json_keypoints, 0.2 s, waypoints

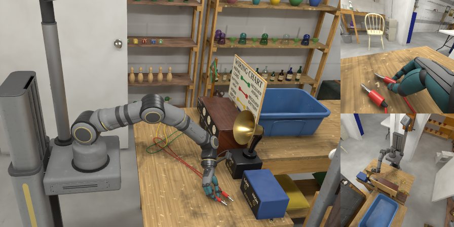R 540 -181 11, 38 -46 -80, -77 -64 0, 1, tips 14 30 104, 14 50 106, 5 37 58. Base. Camera 167 -993 847, 18 86 -48, 98 -17 6
{"arm": {"points": [494.0, -125.4, 106.8, 548.3, -174.4, 11.0, 532.0, -188.0, 11.1], "thumb": [14.4, 29.6, 104.3], "index": [14.4, 49.6, 105.9], "middle": [5.2, 37.1, 57.9]}, "base": [0.0, 0.0, 0.000]}

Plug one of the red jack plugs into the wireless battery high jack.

{"arm": {"points": [494.5, -126.2, 108.1, 548.3, -174.8, 11.9, 533.0, -187.7, 12.0], "thumb": [14.9, 50.9, 94.9], "index": [17.3, 25.5, 94.8], "middle": [5.6, 37.1, 55.8]}, "base": [0.1, -0.1, 0.000]}
